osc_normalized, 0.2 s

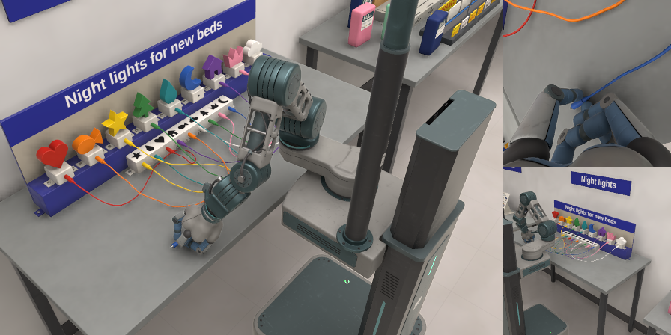R 312 402 6, 47 26 -85, -88 4 -47, 3, tips 0 -22 158, -16 0 128, 0 -1 145, 22 0 96. Base. Camera -391 924 1056, 49 -56 -67, -75 -66 0

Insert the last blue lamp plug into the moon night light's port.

[-0.002, 0.000, 0.006, 0.000, 0.000, 0.000, 1.00, 0.000, -0.015, -0.003, 0.000, 0.000, 0.000, 0.000, 0.000, 0.000, 0.000, 0.000, 0.000, 0.000, 0.000, 0.000]
